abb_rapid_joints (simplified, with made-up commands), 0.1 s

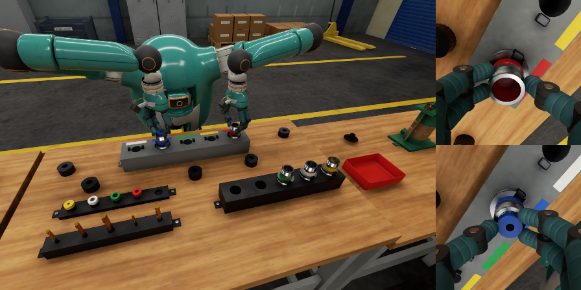R joints 131 61 -82 126 -66 82 52, 353 -79 127, -1 1 -100, -77 -64 1, 18, tips 0 -18 146, 12 17 147, -12 17 147. L joints 130 81 -89 136 -70 82 -72, 351 187 106, 0 2 -100, -87 -49 -1, 28, tips 0 23 145, 12 -21 146, -12 -23 147. Torso joints 408. Base. Camera 969 -61 549, -74 22 -63, 26 96 3
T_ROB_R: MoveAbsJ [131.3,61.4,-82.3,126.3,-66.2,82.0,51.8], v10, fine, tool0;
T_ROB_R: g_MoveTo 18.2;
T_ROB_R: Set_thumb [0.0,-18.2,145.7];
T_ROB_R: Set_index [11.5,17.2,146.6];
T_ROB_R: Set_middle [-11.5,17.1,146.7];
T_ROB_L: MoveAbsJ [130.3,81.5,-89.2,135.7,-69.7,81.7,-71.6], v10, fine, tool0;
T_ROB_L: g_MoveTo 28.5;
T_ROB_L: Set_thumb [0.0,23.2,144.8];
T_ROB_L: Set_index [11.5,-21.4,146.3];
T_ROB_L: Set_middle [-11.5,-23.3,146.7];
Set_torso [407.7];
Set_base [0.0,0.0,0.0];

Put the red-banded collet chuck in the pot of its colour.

T_ROB_R: MoveAbsJ [131.4,61.4,-82.2,126.3,-66.1,82.1,51.7], v10, fine, tool0;
T_ROB_R: g_MoveTo 23.1;
T_ROB_R: Set_thumb [0.0,-21.2,145.6];
T_ROB_R: Set_index [11.5,20.2,146.6];
T_ROB_R: Set_middle [-11.5,20.1,146.7];
T_ROB_L: g_MoveTo 33.2;
T_ROB_L: Set_thumb [0.0,26.2,144.8];
T_ROB_L: Set_index [11.5,-24.4,146.3];
T_ROB_L: Set_middle [-11.5,-26.3,146.7];
Set_base [-0.1,0.1,0.0];
